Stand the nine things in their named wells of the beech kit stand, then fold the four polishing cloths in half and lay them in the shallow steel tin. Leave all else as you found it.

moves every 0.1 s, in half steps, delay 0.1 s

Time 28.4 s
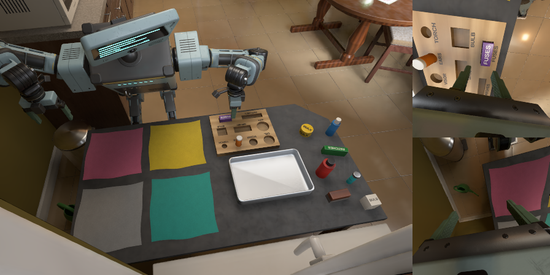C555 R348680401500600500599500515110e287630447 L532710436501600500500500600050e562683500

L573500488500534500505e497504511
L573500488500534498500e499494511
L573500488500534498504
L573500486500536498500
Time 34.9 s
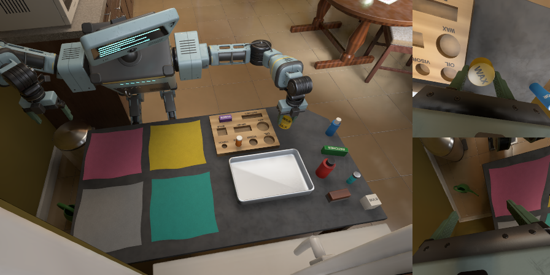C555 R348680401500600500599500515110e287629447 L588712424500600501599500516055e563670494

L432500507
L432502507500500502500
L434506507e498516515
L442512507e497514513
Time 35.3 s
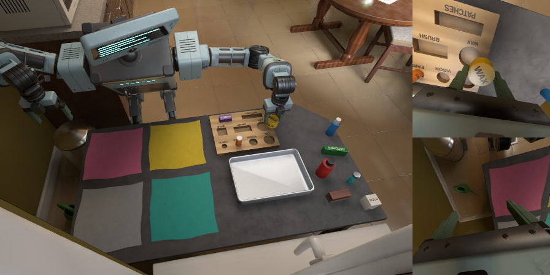C555 R348680401500600500599500515110e287629447 L574712426500600500599500516055e562679498

L462520504
L482524501
L494516500
L498506500
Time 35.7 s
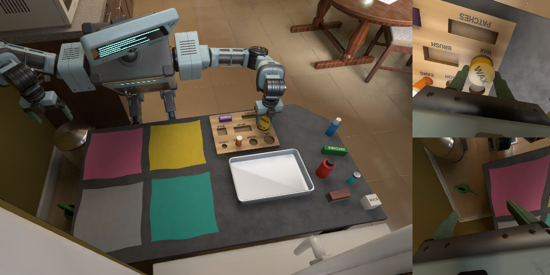C555 R348680401500600500599500515110e287629447 L567717427500600501599500516055e562682500

hold
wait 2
L500500502500500502500
L500502502
L502504501
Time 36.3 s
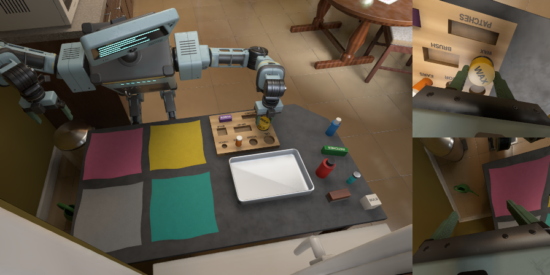C555 R348680401500600500599500515110e287629447 L567717427499600501599501516055e562682501

L502504501
L500504502
L500506500
L500510500
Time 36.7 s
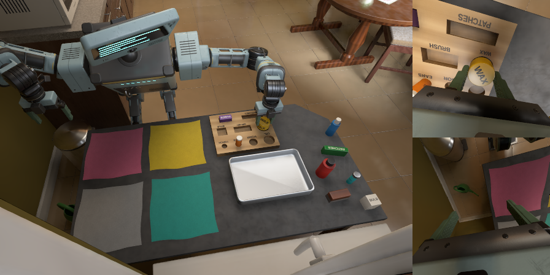C555 R348680401500600500599500515110e287629447 L567718427499600501599501516055e562683501

L500512500
L500514500
L500514500
L500514500
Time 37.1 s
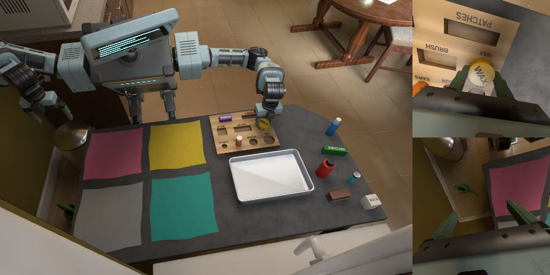C555 R348680401500600500599500515110e287629447 L567721427499600501599501516055e562684501

L500514500
hold
hold
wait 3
L500504500500500500517
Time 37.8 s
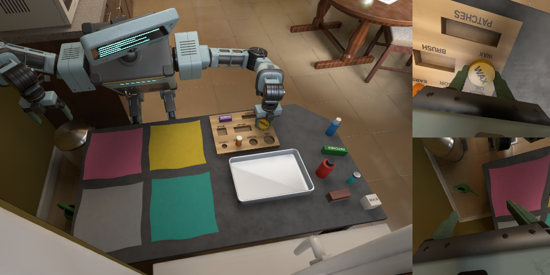C555 R348680401500600500599500515110e287629447 L567723427499600501599501516055e561684502

hold
hold
hold
hold
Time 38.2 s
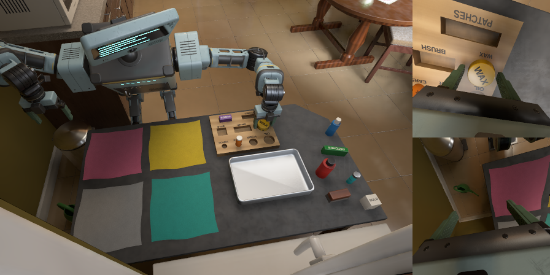C555 R348680401500600500599500515110e287629447 L567723427499600501599500516072e561685502

hold
R500496500 L500496500
R500482502e498488500 L500482500e500488500
R500466502e498472500 L500466500e500472500
R500454502498500500500e499460502 L500452500e500460500
R500450500e501456504 L500450500e500454500
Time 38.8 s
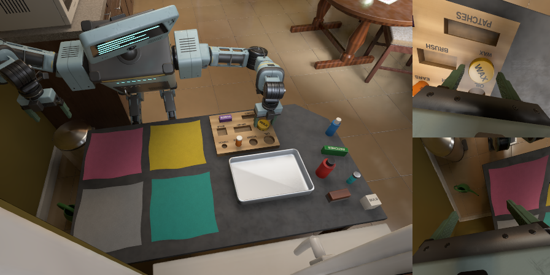C555 R348676401500600500599500515110e287627448 L567719427499600501599501516072e561682501

R500454500e501458504 L500454500e500454502
R500462500e501460504 L500462500e500456502
R500466500e500460502 L500464500e500456502
R500464498e500458502 L500462500e500454502
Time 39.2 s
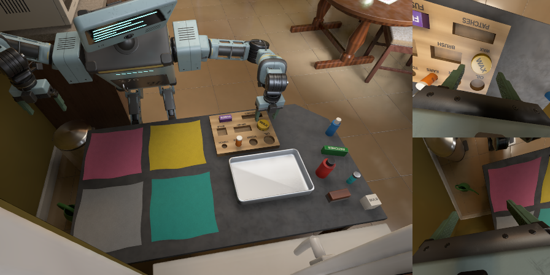C555 R348666402500600499599500515110e288617448 L567709427499600501599500516072e561672501

R500460498e502456501 L500460500e500452502
R501460498e502456501 L500462500e500450502
R501466498e502460500 L500468500e500454502
R500480498502500500500e500472498 L500482500e500468502
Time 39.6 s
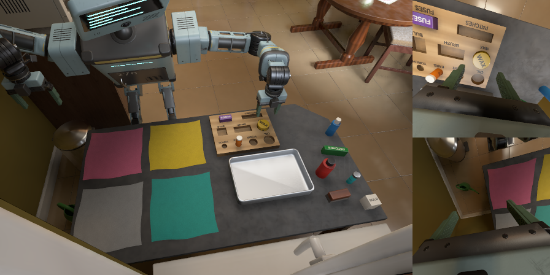C555 R348658401500600499599500515110e288608449 L567701427499600501599501516072e561662502

R500496500 Le500490498
R500502500
hold
hold
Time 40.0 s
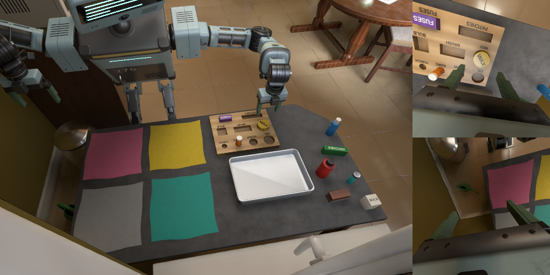C555 R348656401500600500599500515110e288604448 L567699427499600501599501516072e561658502

hold
L495498495500508500500
L490496492500514500497
L484496487500522500500
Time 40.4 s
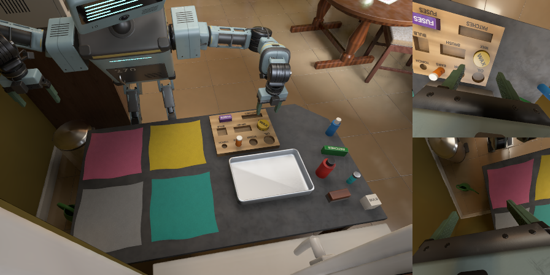C555 R348655401500600500599500515110e288604448 L567698427499600501599501514072e561657502

L480496485500530500497
L477496483500534500500
L477494481500534500497
L477494481500534502500
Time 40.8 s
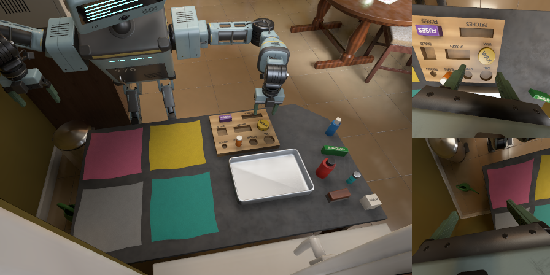C555 R348655401500600500599500515110e288604448 L563697423500600501600500494068e562646500

L476494479500534502500
L476496479498536500500
L475496482498536500497
L475494482498536500500
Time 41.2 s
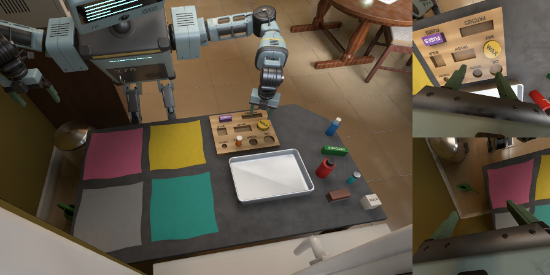C555 R348655401500600500599500515110e288604448 L557696419500600501595501468065e561633495

L476494479500534500500
L476494479500534500500
L476494479500536500497
L477494481500536500500
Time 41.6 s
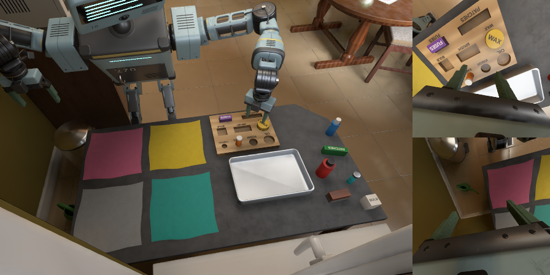C555 R348655401500600500599500515110e288604448 L552695415500600501583501444062e559627490

L477496481498534500497
L477496481498534500500
L477496481500536500500
L476494479500536500500
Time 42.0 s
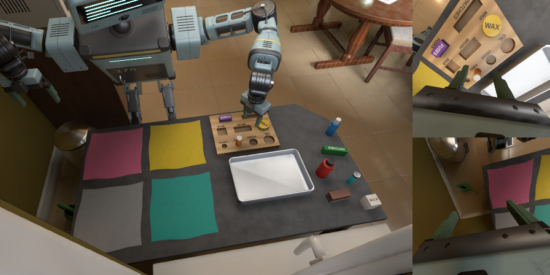C555 R348655401500600500599500515110e288604448 L547694411500600501565501424056e558623485

L475494482500534500497
L475494482498534500500
L477496481498536500500
L476496479500536500500
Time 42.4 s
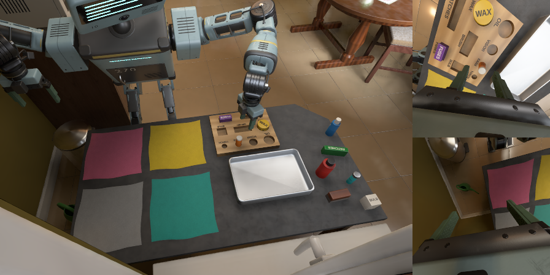C555 R348655401500600500599500515110e288604448 L541693406500600501543501410053e556620480

L476494479500534500497
L477494481500532500500
L479496483500532500500
L484498486500526500500
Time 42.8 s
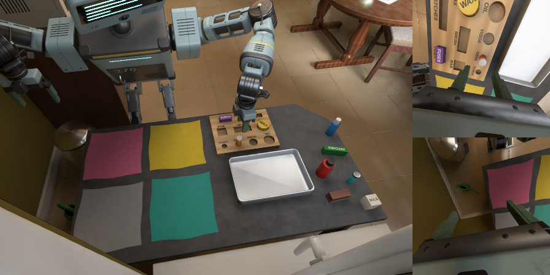C555 R348655401500600500599500515110e288604448 L536692402500600501518501402050e554617474

L487496489498518500500
L493498496
L498500500500502500497
hold
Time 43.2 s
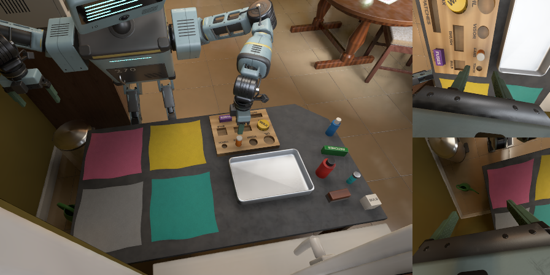C555 R348655401500600500599500515110e288604448 L533691400500600500503500400050e553617472

hold
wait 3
B500502500
B500505499
B500508498
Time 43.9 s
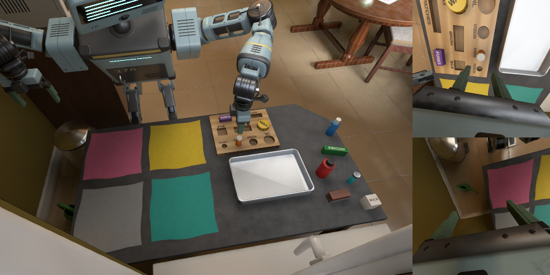C555 R348655401500600500599500515110e288604448 L533692400500600500503500400047e553617472

B500511497
B500514497
B500516497
B499518497
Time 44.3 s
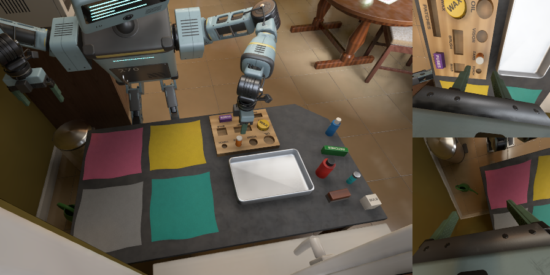C555 R352655402500600500599500514110e292604450 L537691400500600500503500400047e557617471

B499520496
L500500500 B500523495
B500525494
B500527494
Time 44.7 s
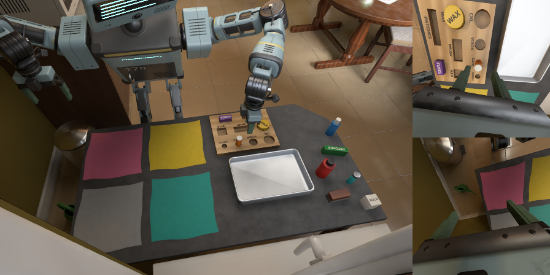C555 R359655405500600500599500513110e300604453 L544691400500600500502500400047e565617471

B500529494
B500530494
B499532493
B499534493
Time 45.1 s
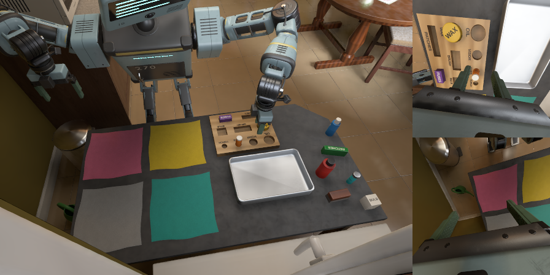C555 R370655408500600500599500511110e311604457 L555692399500600500500500400047e577617470

B500536493
B500537492
B500537492
B500538492
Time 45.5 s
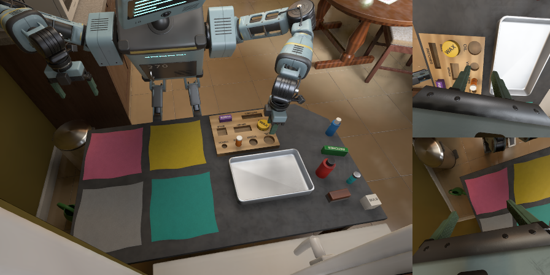C555 R383655411500600500600500509110e326604462 L567692399500600500497500400047e591617469

B499539492
B499540492
B500540492
B500540491
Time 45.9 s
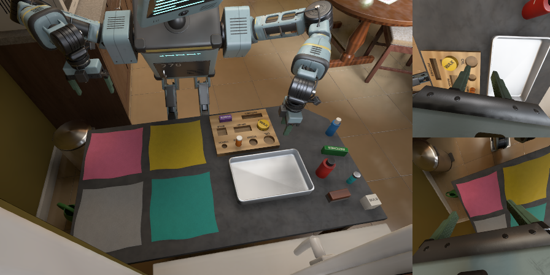C555 R397655415500600500600500507110e341604467 L581692398500600500495500400047e607617468

B500540491
B500540491
B499540492
B499539492
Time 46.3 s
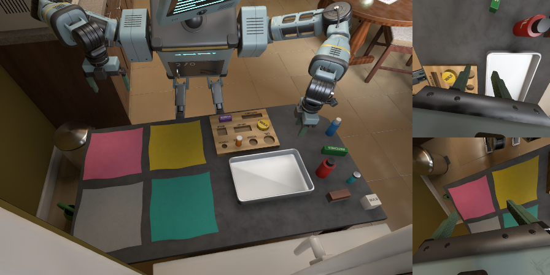C555 R412655418500600500600500504110e357604471 L596692396500600500492500400047e623617465

B500538492
B500537492
B500536492
B499535493
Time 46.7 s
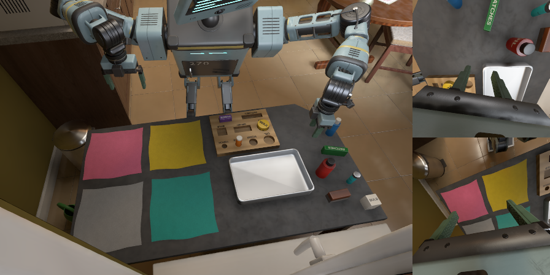C555 R426655421500600500600500501110e373604476 L609692394500600500490500401047e638617463

B499534493
B500532493
B500530494
B500528494
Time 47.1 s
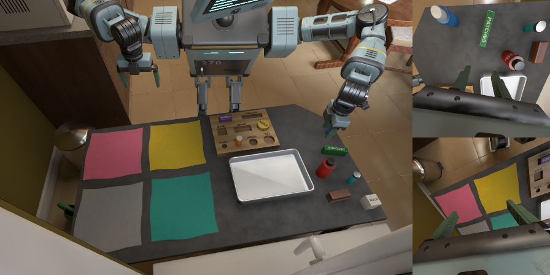C555 R439655423500600500600500499110e387604479 L622692393500600500488500401047e652617460

B500527494
B500525495
B499522496
B499520496
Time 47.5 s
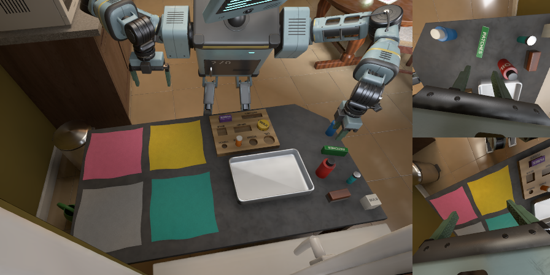C555 R449655424500600500600500498110e398604481 L631692391500600500486500401047e663617458

B500517496
B500515497
B500513497
B500510498
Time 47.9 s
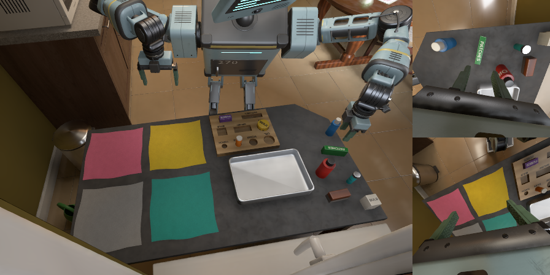C555 R456655425500600500600500496110e406604483 L638692390500600500485500401047e670617457

B500507498
B500504499
hold
hold
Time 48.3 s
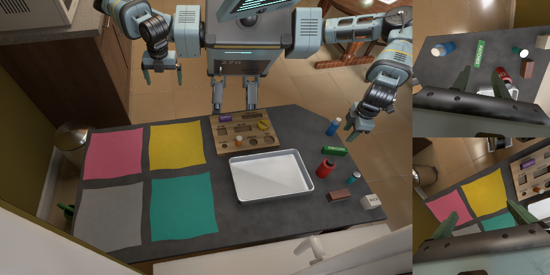C555 R459655426500600500600500496110e409604483 L640692389500600500484500401047e673617456

hold
L500512502
L503526503
L506544507
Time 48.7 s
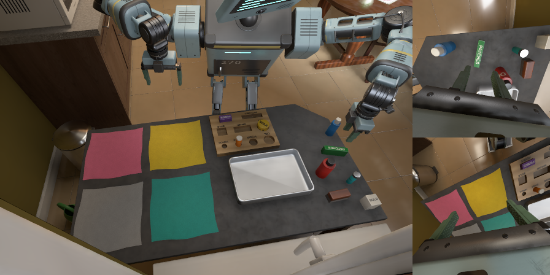C555 R459655426500600500600500496110e409604483 L640692389500600500484500401047e673617456

L508554506
L506560507500498502500
L506562507
L504562507
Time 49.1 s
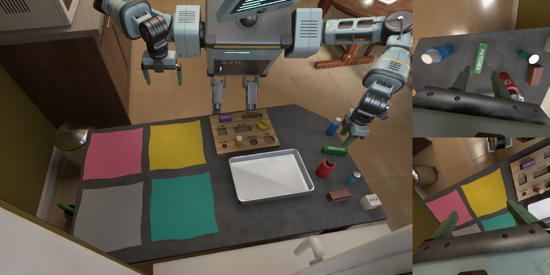C555 R459655426500600500600500496110e409604483 L641703391500600501485501401047e674621454

L503562503
L500562502
L500560502
L500546502
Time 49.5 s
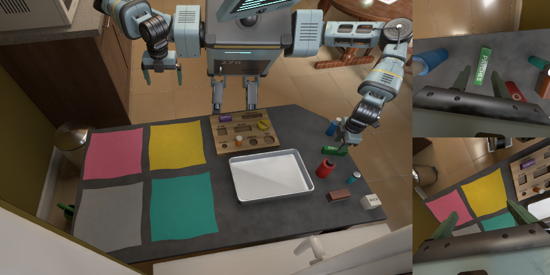C555 R459655426500600500600500496110e409604483 L642717391500600501485501401047e674625451

L500532500
L500516500
hold
hold
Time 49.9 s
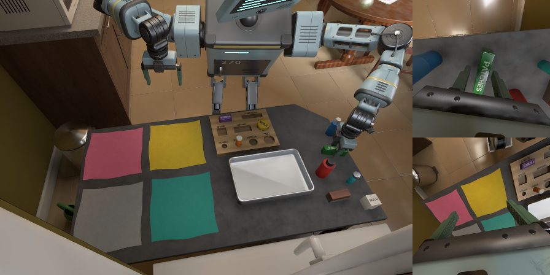C555 R459655426500600500600500496110e409604483 L642725392500600501485501401047e673628448

L500500500500500500497
L500500500
L500500500500500500497
hold
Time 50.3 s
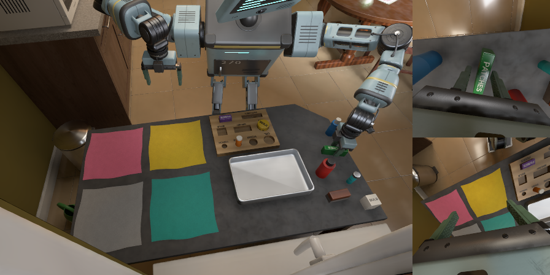C555 R459655426500600500600500496110e409604483 L642725392500600500485500401041e673628448

L500500500500500500497
hold
L500500500500500500497
hold
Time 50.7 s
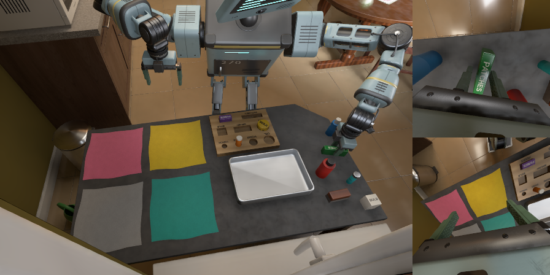C555 R459655426500600500600500496110e409604483 L642725392500600500485500401035e673628448

L500500500500500500497
hold
L500500500500500500497
hold
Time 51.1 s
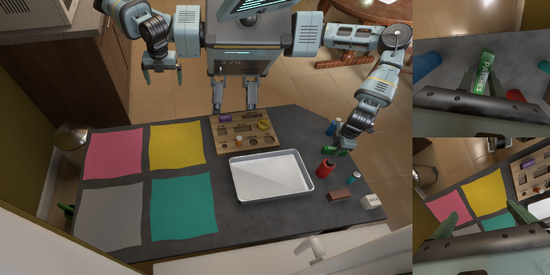C555 R459655426500600500600500496110e409604483 L642725392500600500485500401029e673628448

L500500500500500500497
hold
L500500500500500500497
hold
